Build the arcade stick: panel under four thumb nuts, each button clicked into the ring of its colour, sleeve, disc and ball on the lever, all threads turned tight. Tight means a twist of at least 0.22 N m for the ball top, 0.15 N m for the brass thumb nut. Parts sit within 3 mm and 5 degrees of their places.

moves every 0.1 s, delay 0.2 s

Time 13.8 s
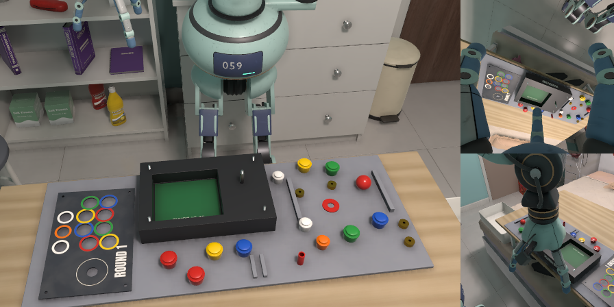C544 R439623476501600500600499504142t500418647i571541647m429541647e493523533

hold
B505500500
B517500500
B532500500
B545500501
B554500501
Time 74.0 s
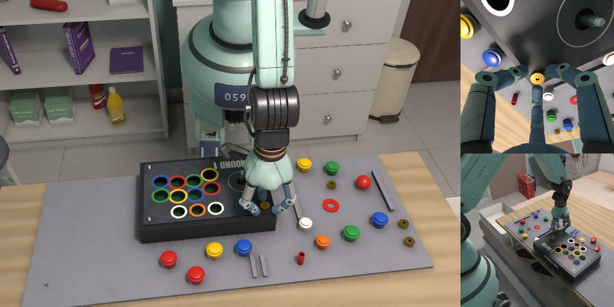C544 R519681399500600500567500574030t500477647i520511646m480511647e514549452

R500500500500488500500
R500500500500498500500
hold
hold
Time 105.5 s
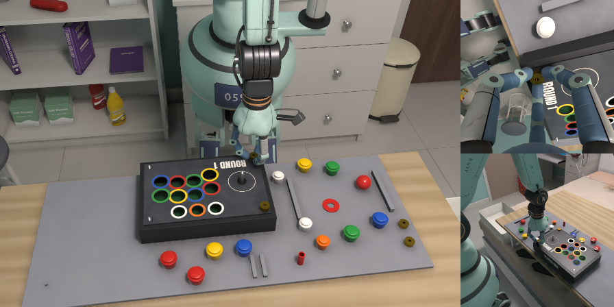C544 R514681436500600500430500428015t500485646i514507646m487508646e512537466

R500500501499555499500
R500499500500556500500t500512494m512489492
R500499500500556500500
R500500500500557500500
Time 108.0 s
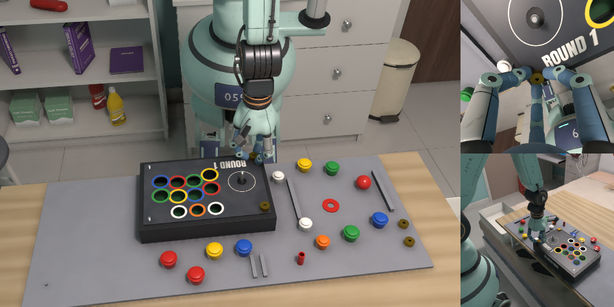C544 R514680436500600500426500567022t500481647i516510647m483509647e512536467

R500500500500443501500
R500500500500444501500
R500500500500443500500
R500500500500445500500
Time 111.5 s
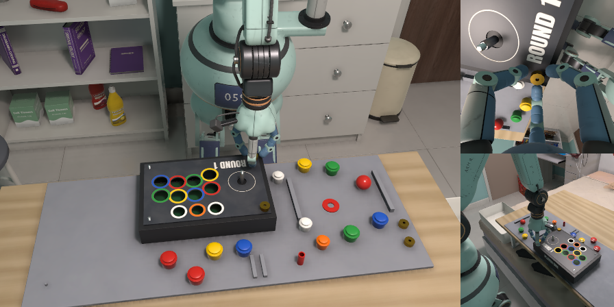C544 R514681436500600500514500599029t500477647i520511647m481511647e512537466

hold
Rt500505500i495497500m505498500
Rt500505500i494497500m505497500
Rt500505500i495497500m505497500
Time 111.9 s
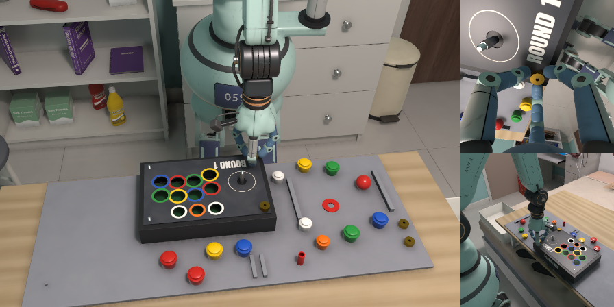C544 R514681436500600500514500599020t500482647i515509647m485509647e512537466

Rt500501500i498499499m502499499
Rt500505497i492496495m507496495
Rt500509495i487493492m513493492
Rt500512493i484491490m516491490
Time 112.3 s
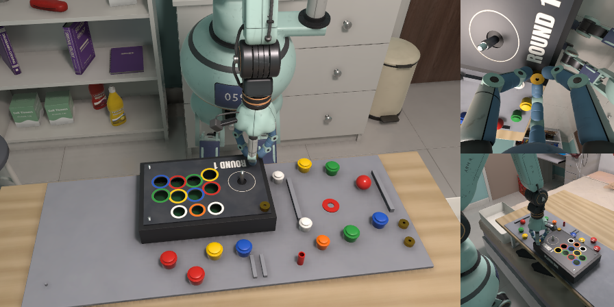C544 R514681436500600500514500599017t500483647i514508647m486508647e512537466

Rt500511494m515491491
R500500500500512500500
R500499500500534500500m515492492
R500499500500550500500
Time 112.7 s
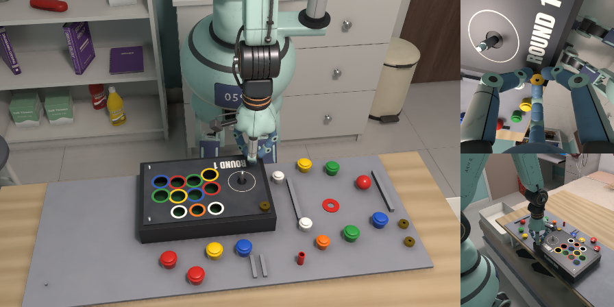C544 R514681436500600500521500598015t500485646i513507646m487508646e512537466

R500499500500556500500
R500499500500556500500i484494492m514490492
R500499500500556499500
R500499500500556499500
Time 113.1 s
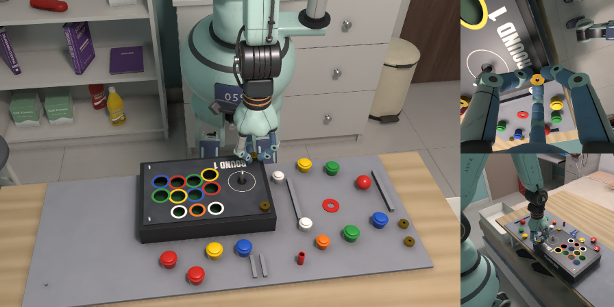C544 R514681436500600500584501555015t500485646i514506646m487509646e512537466

R500499500500555500500i483495491
R500499500500556500500
R500499500500557499500t500510495m513489491
R500499500500556499500
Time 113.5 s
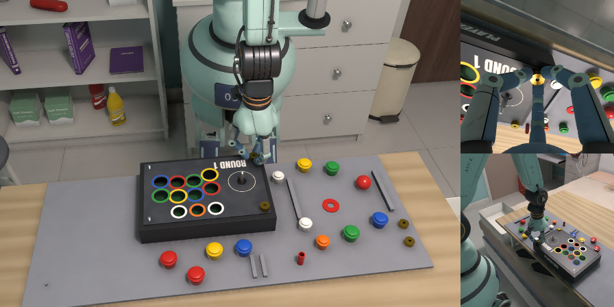C544 R514681436500600500597500475015t500485646i514506646m487509646e512537466

R500499500500556500500
R500499500500556500500
R499499500500556499500
R499499500500557499500
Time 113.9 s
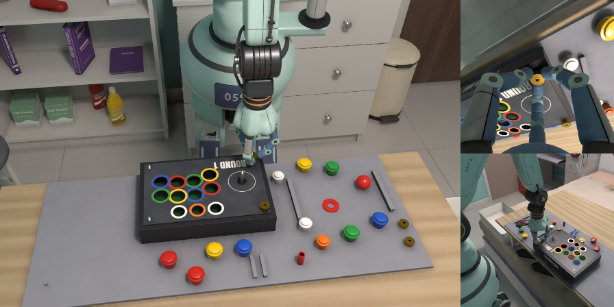C544 R514681436500600500547500411015t500485646i513507646m487508646e512537466

R500499500500556500500
R500499500500556500500
R499499500500555500500
R499499500500555499500i483495491m513490492
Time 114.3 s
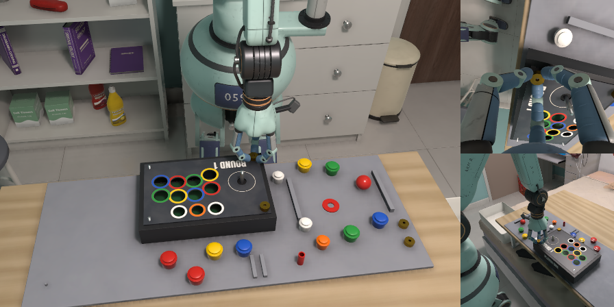C544 R514681436500600500465500406015t500484646i514507646m487508646e512537466

R500499500499556499500
R499499500500556500500
R500499501500556500500
R500499501500556500500
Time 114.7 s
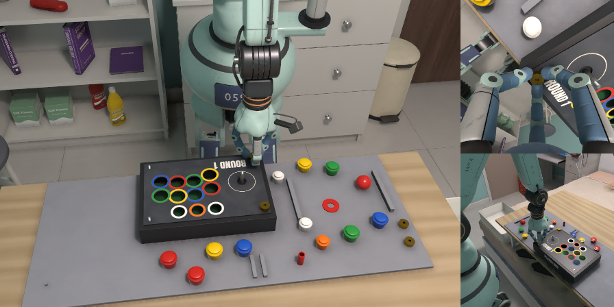C544 R514681436500600500407500463015t500484646i513507646m487507646e512537466

R499499501500557500500
R500499501500556499500
R500499500500556499500
R500499500500556500500
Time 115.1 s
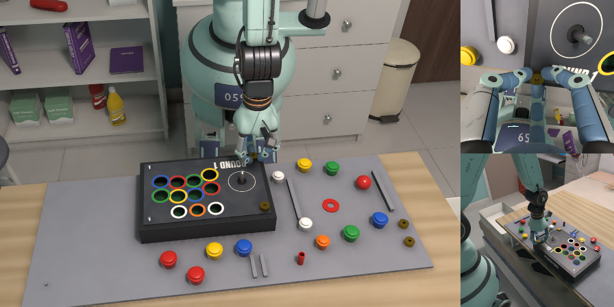C544 R514681436500600500410500544015t500484646i513507646m486507646e512537466

R500499501500555500500
R500499501500544500500
R500499500500523500500
hold
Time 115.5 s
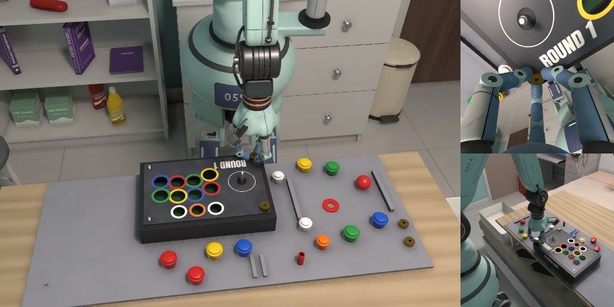C544 R514681436500600500466500594015t500484646i513507646m486507646e512537466

Ri484494492m515492492
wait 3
R500498500
hold
hold
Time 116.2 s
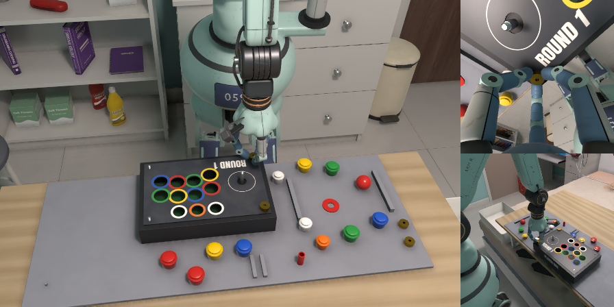C544 R514681436500600500471500596015t500484646i513508646m486507646e512537466

Rt500508497i488495494m512494494
R500498501500496500500t500503499i496498498m504498498
R500498501500476500500t500499500i501501500m499500500
R500499500500455500500t500497500i503502500m497502500
R500499500500445501500t500495500i504502500m496503500
R500500500500443501500t500496500
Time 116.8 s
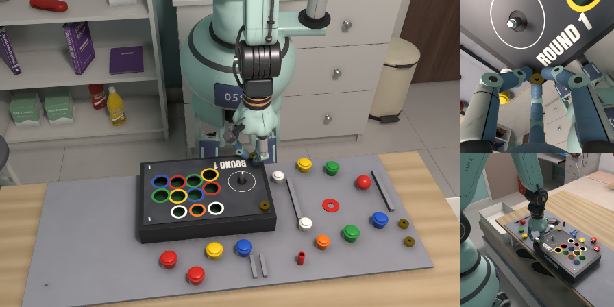C544 R514681436500600500448500586018t500483646i514509647m484507647e512537466

R500500500500442500500t500498500i504502500m497502500
R500500500500443500500t500499500
R500500500500443500500m499501500
R500500500500442500500t500499500
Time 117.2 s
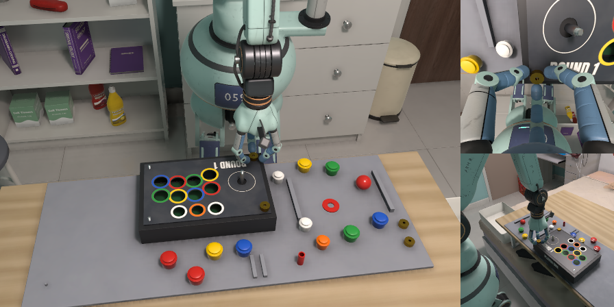C544 R514680436500600500402500518026t500479646i518511647m481510647e512536467

R500500500500442501500
R500500500500442501500
R500500500500443501500
R500500500500442500500
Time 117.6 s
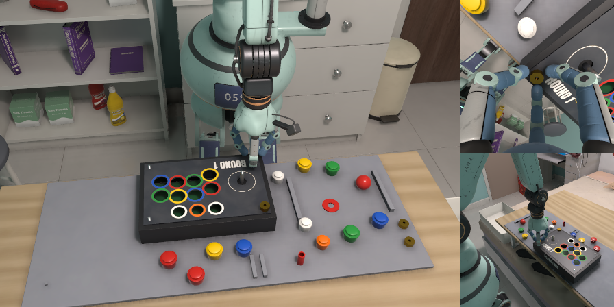C544 R514680436500600499422499438029t500478646i519511647m480511647e512536467

R500500500501442500500
R500500500501442501500
R500500500500442501500
R500500500500442500500
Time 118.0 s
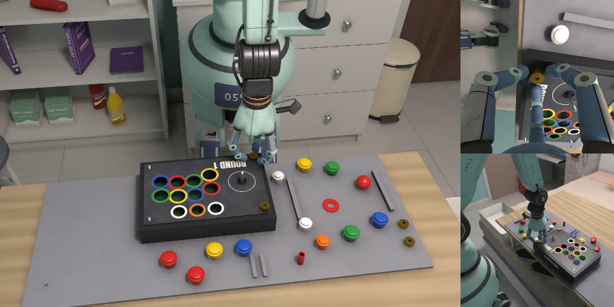C544 R514680436500600500496500400029t500478646i519511647m480511647e512536467

R500500500500443500500
R500500500500442501500
R500500500500443501500
R500500500500442501500
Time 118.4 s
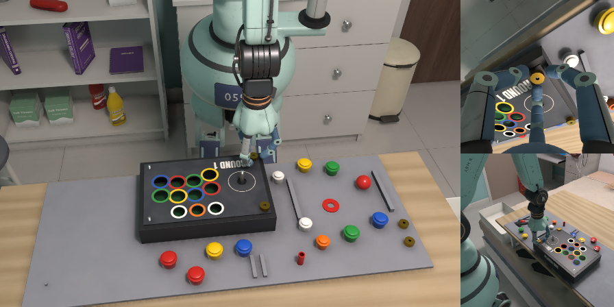C544 R514680436500600500573500431029t500478646i519511647m480511647e512536467

R500500500500443500500
R500500500500441500500
R500500500500442501500
R500500500500444501500
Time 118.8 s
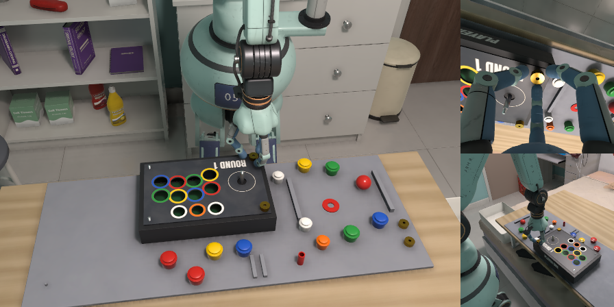C544 R514680436500600500599500511029t500478646i519511647m480511647e512536467

R500500500500443501500
R500500500500446500500
R500500501500466500500
R500500500500488500500
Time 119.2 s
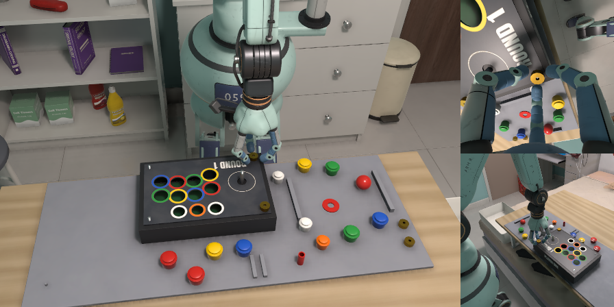C544 R514680436500600500566501576029t500478646i519511647m480511647e512536467

R500500500
hold
hold
hold
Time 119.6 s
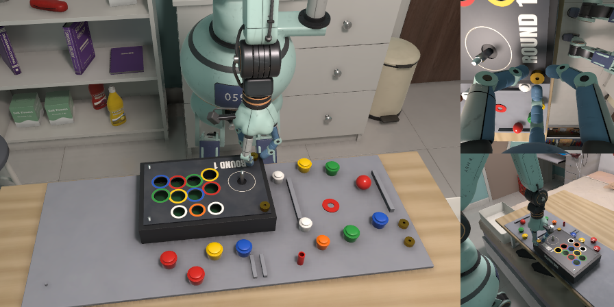C544 R514680436500600500540500592029t500478646i519511647m480511647e512536467

R500501500
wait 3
Rt500505500i495497500m505498500
hold
Ri495497500m505498500
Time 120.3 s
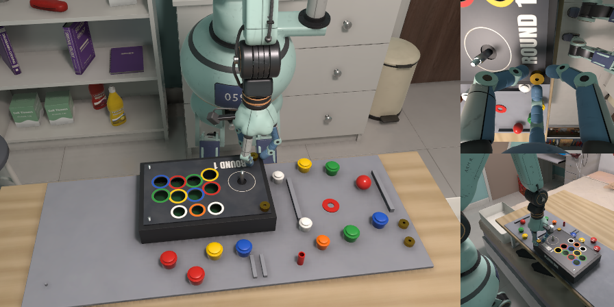C544 R514681436500600500540500592027t500479646i519511647m481511647e512537466

Rt500505500i495497499m505497499
Rt500505500i495497500m505497500
Rt500501500i498499499m502499499
Rt500505497i493496496m507496496
Rt500509495i487492492m513492492
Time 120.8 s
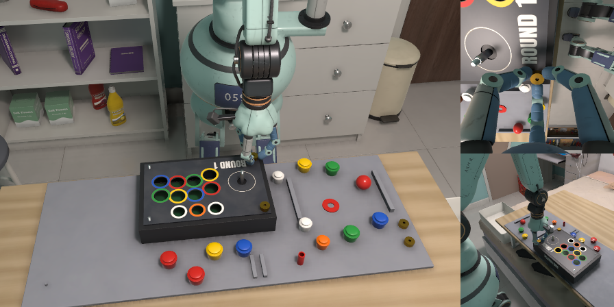C544 R514680436500600500540500592017t500483647i514508648m485509648e512537466

Rt500512494i485491491m516491491
hold
R500500500500513500500
R500500500500536500500
R500499500500552500500m514492492
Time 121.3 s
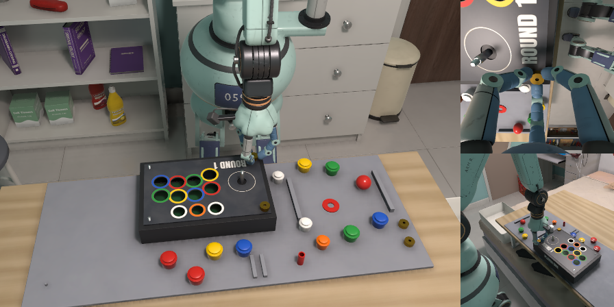C544 R514681436500600500542500591015t500484646i513507646m487508646e512537466

R500499500500557500500
R500500500500558499500i484494492m513490492
R500500500500559499500
R500499500500559500500
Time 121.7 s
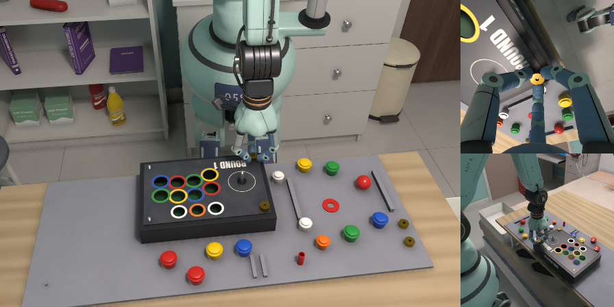C544 R514681436500600500593500538015t500484646i514506646m488509646e512537466

R500499500500558500500i484495492m513489492
R500500500500558499500
R500500500500558499500
R500499500500558500500
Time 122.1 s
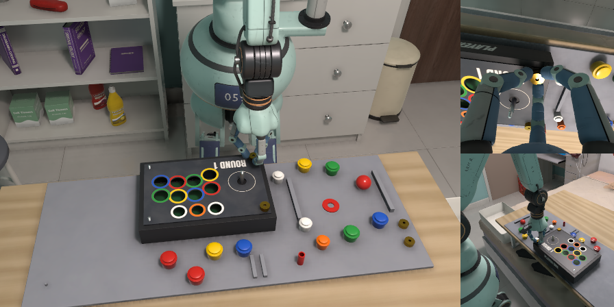C544 R514681436500600500588500453015t500485646i514506646m487509646e512537466

R500499500500558500500
R499500499500553499500
R499499500500544499500i483495492
R499499500500538500500
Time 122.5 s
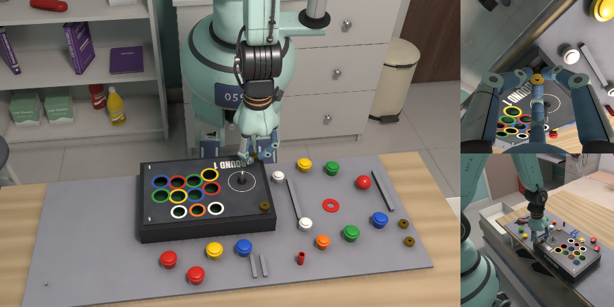C544 R514681436500600500522500402015t500485646i513507646m487508646e512537466

R500500500500536500500
R500499500499535500500
R499499500499535500500t500509496i485497493m510490493
R499500500500535500500t500507496i486498493m508491494
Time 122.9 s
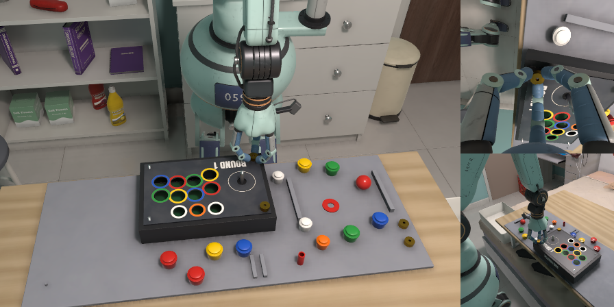C544 R514681436500600500472500404015t500485646i513507647m487509646e512537466

R499500500500535499500t500509495i484498492m510490493
R499499500500527499500t500510495i483497492m511489493
R499499500500513500500t500511495i482498492m512488492
Ri482498491
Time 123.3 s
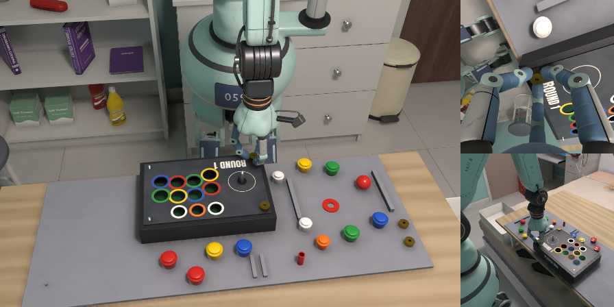C544 R514681435500600499425500434015t500484646i514506646m487508646e512537466

hold
R499499501500500500500
R500499501500506500500
R500499501500517500500
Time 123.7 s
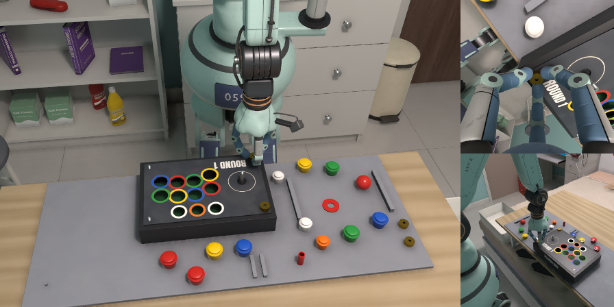C544 R514681435500600499420500439015t500484646i513506646m487508646e512537466

R499499501500525500500
R499499501500528500500
R499499501500522500500
R500499501500511500500i481499491m511487492
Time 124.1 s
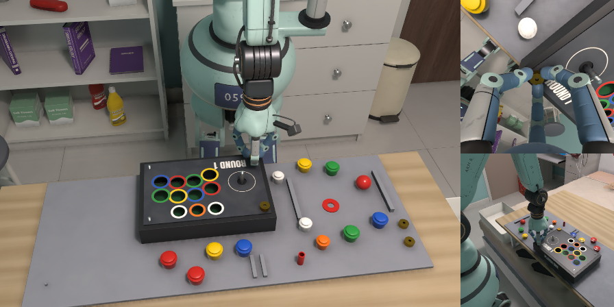C544 R514681435500600499407500463015t500484646i513506646m487508646e512537466

hold
hold
R499499501500511500500
R499499501500523499500i481500491m510485492
